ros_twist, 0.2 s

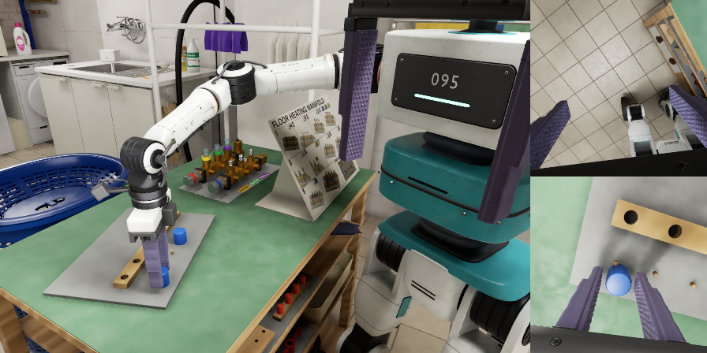R 574 -276 836, -1 0 -100, -55 -83 0, 42. L 474 183 1207, 0 0 -100, 0 -100 0, 128. Base. Camera 737 354 1328, -51 -76 -41, -83 55 1

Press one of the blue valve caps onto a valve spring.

right_twist: {linear: {x: -0.003, y: 0.001, z: -0.008}, angular: {x: 0.00, y: 0.00, z: 0.00}}
right_gripper: {position: 0.042}
left_twist: {linear: {x: 0.000, y: 0.000, z: 0.000}, angular: {x: 0.00, y: 0.00, z: 0.00}}
left_gripper: {position: 0.128}
cmd_vel: {linear: {x: 0.000, y: 0.000}, angular: {z: 0.00}}
